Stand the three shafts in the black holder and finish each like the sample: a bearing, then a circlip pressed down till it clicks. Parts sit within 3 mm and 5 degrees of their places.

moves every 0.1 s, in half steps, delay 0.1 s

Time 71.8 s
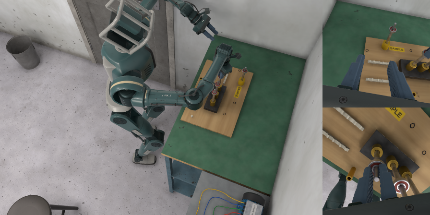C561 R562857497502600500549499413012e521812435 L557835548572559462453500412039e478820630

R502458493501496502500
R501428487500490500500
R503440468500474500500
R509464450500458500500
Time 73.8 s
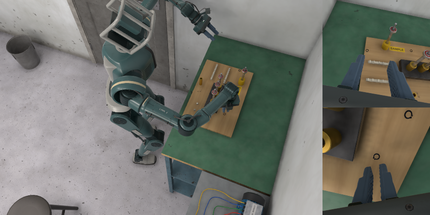C561 R568886456500600500599500512012e512825408 L557836548571559462453500412039e478820630

R500524500
hold
hold
hold
R498508515500500500503
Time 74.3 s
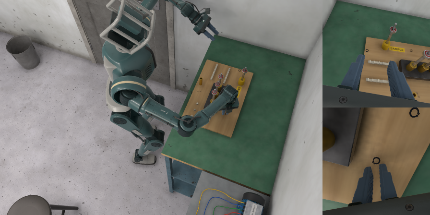C561 R569891456500600500599500512012e511828408 L557836548571559462453500412039e478820630

R498518530
R499522532500500500496
R498520523
R500518515
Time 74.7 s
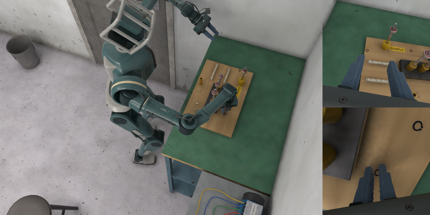C561 R568894462500600500599500512009e512830411 L557836548571559462453500412039e478820630

R500516506
R501510502
R500504500
hold
hold
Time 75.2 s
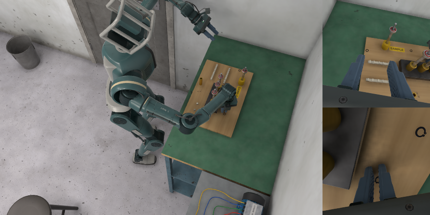C561 R568897463501600500599499512009e513831413 L557836548571559462453500412039e478820630

R501504496
R501504489
R501504481
R501504473
R502504464
